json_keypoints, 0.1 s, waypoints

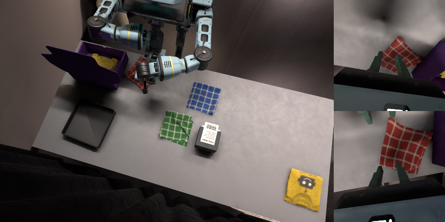R 414 48 901, 20 -10 -97, 4 -99 11, 37. L 533 45 904, -16 -6 -99, 5 -100 5, 37. Base. Camera 1039 349 2142, -28 -12 -95, -26 96 -4
{"right": {"points": [389.2, 59.8, 1018.2, 412.6, 76.3, 898.2, 415.0, 19.4, 904.6]}, "left": {"points": [552.5, 52.0, 1022.7, 534.6, 16.8, 905.9, 531.8, 73.9, 903.1]}, "base": [0.0, 0.0, 0.000]}

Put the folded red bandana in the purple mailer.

{"right": {"points": [397.7, 73.8, 998.9, 425.5, 85.1, 879.3, 416.4, 28.9, 885.5]}, "left": {"points": [556.6, 37.8, 1002.5, 530.7, 4.4, 886.6, 540.2, 60.8, 882.4]}, "base": [0.0, 0.5, 0.000]}
